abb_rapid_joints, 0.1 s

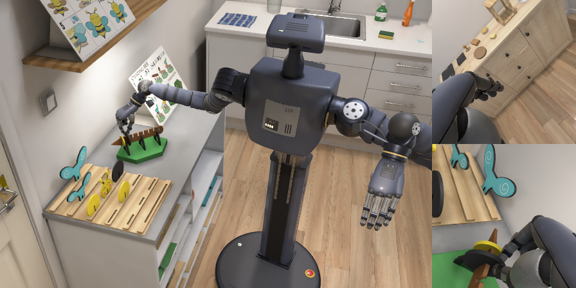R joints -40 25 82 87 71 -69 -37, 91 -721 128, 9 -1 -100, 83 -55 8, 0, tips 15 40 124, 16 56 125, 7 45 63, -10 43 56, -22 42 51. L joints 56 79 -17 125 83 -98 38, 422 358 457, 0 0 -100, -100 0 0, 96, tips 15 12 123, 21 -106 124, 4 -106 125, -13 -107 122, -28 -104 102. Torso joints 790. Base. Camera 1286 347 1223, -71 -36 -60, -46 89 2
T_ROB_R: MoveAbsJ [-40.4,24.9,82.0,87.3,70.6,-68.5,-37.5], vmax, fine, tool0;
T_ROB_R: g_MoveTo 0.0;
T_ROB_R: Set_thumb [15.3,40.1,124.0];
T_ROB_R: Set_index [16.1,56.4,124.9];
T_ROB_R: Set_middle [6.8,45.4,62.6];
T_ROB_R: Set_ring [-10.1,43.4,55.6];
T_ROB_R: Set_little [-22.1,41.8,51.0];
T_ROB_L: MoveAbsJ [56.1,78.7,-17.1,125.2,82.5,-98.0,38.2], vmax, fine, tool0;
T_ROB_L: g_MoveTo 96.0;
T_ROB_L: Set_thumb [15.1,12.0,123.1];
T_ROB_L: Set_index [21.1,-105.7,124.2];
T_ROB_L: Set_middle [4.0,-106.2,125.3];
T_ROB_L: Set_ring [-12.5,-106.9,121.5];
T_ROB_L: Set_little [-28.1,-104.4,102.2];
Set_torso [790.2];
Set_base [0.0,0.0,0.0];

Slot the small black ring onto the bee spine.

T_ROB_R: MoveAbsJ [-40.0,24.6,81.6,86.7,70.4,-67.9,-38.1], vmax, fine, tool0;
T_ROB_R: Set_thumb [18.1,51.1,119.9];
T_ROB_R: Set_index [17.8,45.5,120.8];
T_ROB_R: Set_middle [6.8,45.4,62.4];
T_ROB_R: Set_ring [-10.2,43.6,55.3];
T_ROB_R: Set_little [-21.7,41.8,51.2];
T_ROB_L: MoveAbsJ [56.0,78.8,-17.1,125.2,82.6,-97.9,38.2], vmax, fine, tool0;
Set_base [0.0,-0.1,0.0];
